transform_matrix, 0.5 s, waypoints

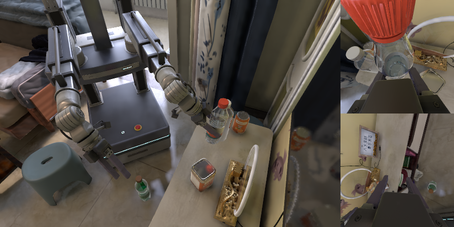R 685 -71 201, 51 34 -79, -50 -63 -59, 52. L 640 310 204, 26 58 -77, 90 -43 -2, 53. Camera 1020 2 809, -64 21 -74, 36 93 -4
right matrix: 0.695 -0.503 0.515 0.685 -0.703 -0.628 0.335 -0.071 0.154 -0.595 -0.789 0.201; gripper: 0.052
left matrix: 0.343 0.904 0.256 0.640 0.693 -0.428 0.580 0.310 0.633 -0.022 -0.773 0.204; gripper: 0.053

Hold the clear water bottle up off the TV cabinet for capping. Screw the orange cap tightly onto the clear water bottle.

right matrix: 0.694 -0.502 0.516 0.685 -0.703 -0.627 0.336 -0.072 0.154 -0.596 -0.788 0.201
left matrix: 0.200 0.963 0.179 0.640 0.703 -0.269 0.658 0.322 0.682 -0.005 -0.731 0.215; gripper: 0.048
